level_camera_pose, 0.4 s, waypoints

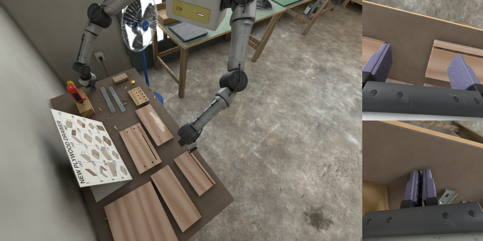R -581 906 820, 0 100 1, 53 -1 85, 7. L 73 830 378, 6 98 20, 57 13 -81, 94. Base. Camera 1700, 4 85 53, 100 -5 0
R355727455500600501553499585007 L518707344506598520557513419094 B500500500

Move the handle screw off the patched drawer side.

R355726455500600501553499585019
